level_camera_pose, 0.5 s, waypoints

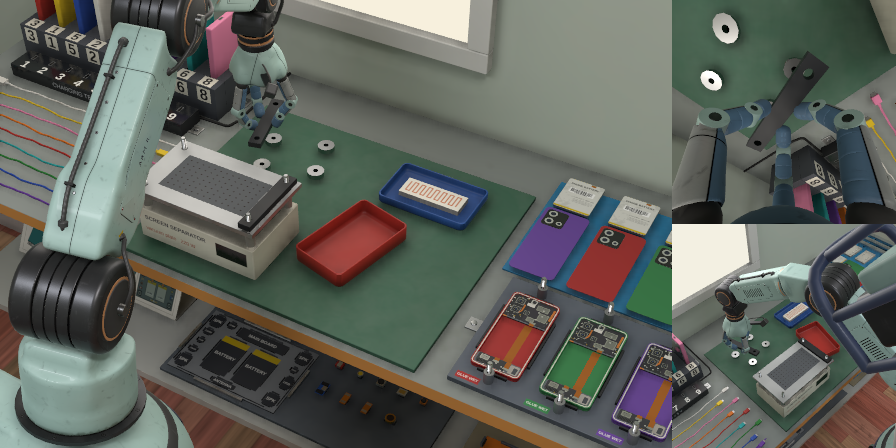R -147 1130 1552, 0 100 0, -97 0 23, 26, tips 0 -24 146, 17 11 145, -18 9 145. Base. Camera 1222, -1 66 75, 100 2 0
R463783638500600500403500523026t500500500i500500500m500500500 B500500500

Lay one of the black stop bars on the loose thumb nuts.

R463796638500600500403500523011t500506497i500497499m503496499
